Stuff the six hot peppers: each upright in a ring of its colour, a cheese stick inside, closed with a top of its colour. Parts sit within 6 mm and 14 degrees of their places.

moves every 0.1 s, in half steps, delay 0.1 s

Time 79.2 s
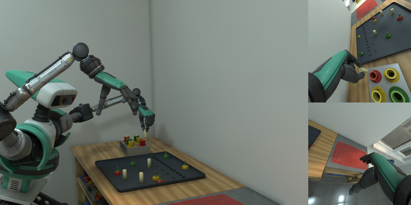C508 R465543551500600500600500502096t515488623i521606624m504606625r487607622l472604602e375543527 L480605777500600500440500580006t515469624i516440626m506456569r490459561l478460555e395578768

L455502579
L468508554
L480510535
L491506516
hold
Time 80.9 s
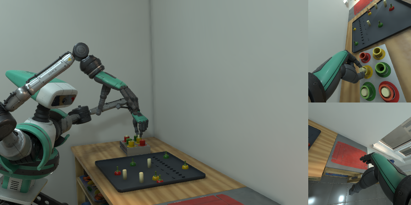C508 R465543551499600500600501502096t515488623i521606624m504606625r487607622l472604602e375543527 L472617792500600500440500580006t515469624i516440626m506456569r490459561l478460555e392581769

Lt500502500i500498500
Lt500502500i499497500
Lt500504500i499496500
Lt500502500i499495500m500500502r500500502l500500501
Li500497500m500501503l500500502
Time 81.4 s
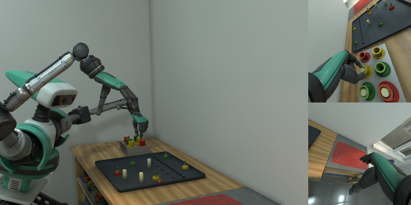C508 R465543551500600500600500502096t515488623i521606624m504606625r487607622l472604602e375543527 L472618792500600500440500580011t515472625i515437626m506456569r490459561l478460555e392581769

Lt500499500m500501503
Lm500500502r500500502l500500502
L500496500m500500502r500500502
L500484497r500500502e496488499
L501470491t500502500i500498500m500500502r500500502
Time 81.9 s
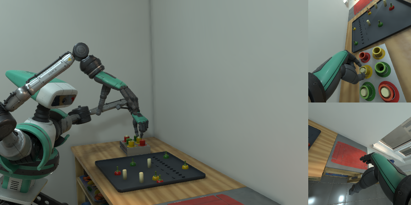C508 R465544551499600500600501502096t515488623i521606624m504606625r487607622l472604602e375543527 L472618792500600500440500580012t515473625i515434626m506457573r490459564l478460558e392581769

L504466464t500503500i500496500l501501501
L511474431t500503500
L514486406
L516494393
L515502387498500499500
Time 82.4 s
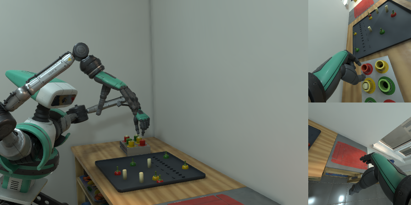C508 R465544551499600500600501502096t515488623i521606624m504606625r487607622l472604602e375543527 L474612777500600501440499580017t515476625i515430626m506457574r490459566l479461559e387580770

L517506386
L518510387
L518512387
L518514387
L518514387
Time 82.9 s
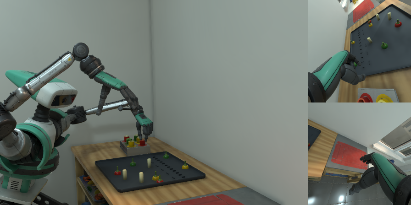C508 R465544551499600500600501502096t515488623i521606624m504606625r487607622l472604602e375543527 L479614749500600500440500580017t515476625i515430626m506457574r490459566l479461559e385581771

L517516389e525496493
L515516387e529494491
L517514389e537494487
L516516390
L516514400
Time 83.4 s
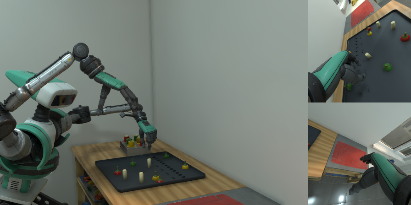C508 R465543551500600500600500502096t515488623i521606624m504606625r487607622l472604602e375543527 L484618720500600500440500580017t515476625i515430626m506457574r490459566l479461559e392580769

L513514415
L509508440
L504504461
L501502481
hold
